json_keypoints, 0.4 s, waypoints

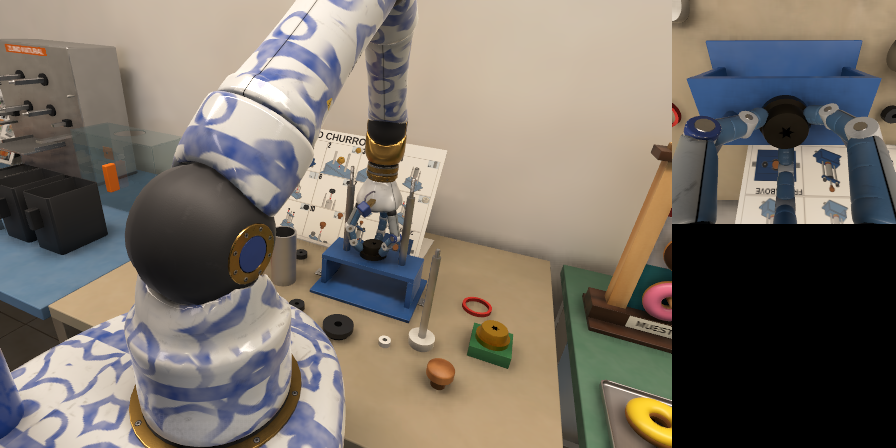R 556 -2 108, -1 0 -100, 51 86 0, 41, tips 0 -26 145, 26 16 147, -24 17 147. Base. Camera -162 -204 511, 83 34 -44, 40 -91 5
{"arm": {"points": [556.5, -1.3, 228.0, 540.2, -27.9, 108.2, 571.5, 24.7, 107.9], "thumb": [0.0, -26.1, 144.9], "index": [26.1, 15.9, 147.2], "middle": [-24.0, 16.7, 146.7]}, "base": [0.0, 0.0, 0.000]}

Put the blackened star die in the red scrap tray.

{"arm": {"points": [556.4, 0.2, 387.7, 544.0, -20.4, 267.9, 567.8, 19.7, 267.6], "thumb": [0.0, 13.0, 119.4], "index": [-21.5, -12.9, 102.7], "middle": [22.9, -13.0, 101.3]}, "base": [0.1, 0.0, 0.000]}
